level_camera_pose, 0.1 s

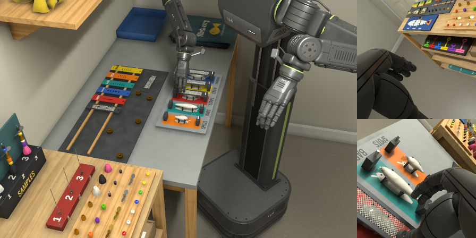R 2 1057 1387, -1 100 -1, -23 -1 -97, 47, tips 13 9 104, 20 69 105, 6 69 105, -8 34 55, -18 33 50. L 243 742 837, 0 100 0, 69 0 73, 81, tips 13 10 103, 18 -89 104, 3 -90 105, -11 -90 102, -24 -88 86. Base. Camera 1963, -1 67 74, 100 2 0
R500764597499600499477499403047t500500500i500500500m500500500r500500500l500500500 L561686459500600500569500573081t500500500i500500500m500500500r500500500l500500500 B500500500

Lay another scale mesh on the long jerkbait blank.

R482762594499600499477499403047
